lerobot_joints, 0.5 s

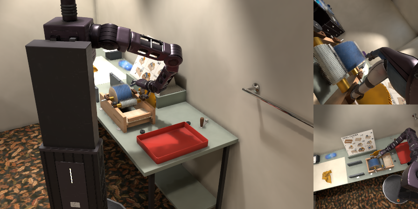R joints 46 68 -106 90 50 38 -6, 408 -234 159, 50 34 -79, 41 71 57, 81, tips 11 -15 101, 20 89 104, 5 90 106, -9 34 56, -18 33 50. Torso joints 865. Base. Camera -1276 -477 963, 88 7 -47, 8 -100 1
{"j1.pos": 45.5, "j2.pos": 67.7, "j3.pos": -105.8, "j4.pos": 90.1, "j5.pos": 50.2, "j6.pos": 38.2, "j7.pos": -5.9, "grip.pos": 100, "thumb_x.pos": 11.5, "thumb_y.pos": -15.2, "thumb_z.pos": 101.4, "index_x.pos": 20.1, "index_y.pos": 89.3, "index_z.pos": 104.2, "middle_x.pos": 4.9, "middle_y.pos": 89.7, "middle_z.pos": 105.6, "ring_x.pos": -8.5, "ring_y.pos": 34.2, "ring_z.pos": 55.6, "little_x.pos": -18.2, "little_y.pos": 33.0, "little_z.pos": 49.8, "t1.pos": 865.0, "forward.pos": 0.0, "left.pos": 0.0, "turn_left.pos": 0.0}

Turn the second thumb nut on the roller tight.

{"j1.pos": 49.8, "j2.pos": 63.8, "j3.pos": -107.6, "j4.pos": 83.8, "j5.pos": 48.0, "j6.pos": 38.8, "j7.pos": 0.3, "grip.pos": 100, "thumb_x.pos": 11.9, "thumb_y.pos": -6.1, "thumb_z.pos": 105.0, "index_x.pos": 20.0, "index_y.pos": 89.2, "index_z.pos": 104.3, "middle_x.pos": 4.9, "middle_y.pos": 89.9, "middle_z.pos": 105.5, "ring_x.pos": -8.6, "ring_y.pos": 34.2, "ring_z.pos": 55.8, "little_x.pos": -18.1, "little_y.pos": 32.5, "little_z.pos": 50.5, "t1.pos": 865.0, "forward.pos": 0.0, "left.pos": 0.0, "turn_left.pos": 0.0}
